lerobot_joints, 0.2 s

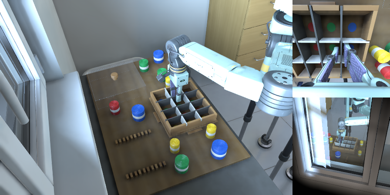R joints -47 100 88 125 81 85 -75, 604 -109 53, 0 0 -100, -5 -100 0, 14. Torso joints 618. Base. Camera 950 540 781, -22 -68 -70, -93 37 -7
{"j1.pos": -46.9, "j2.pos": 100.5, "j3.pos": 88.5, "j4.pos": 124.8, "j5.pos": 80.6, "j6.pos": 85.2, "j7.pos": -75.1, "grip.pos": 12, "t1.pos": 618.2, "forward.pos": 0.0, "left.pos": 0.0, "turn_left.pos": 0.0}

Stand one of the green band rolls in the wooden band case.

{"j1.pos": -46.9, "j2.pos": 100.6, "j3.pos": 88.2, "j4.pos": 124.8, "j5.pos": 80.3, "j6.pos": 85.4, "j7.pos": -75.0, "grip.pos": 12, "t1.pos": 618.3, "forward.pos": -0.2, "left.pos": 0.1, "turn_left.pos": 0.0}
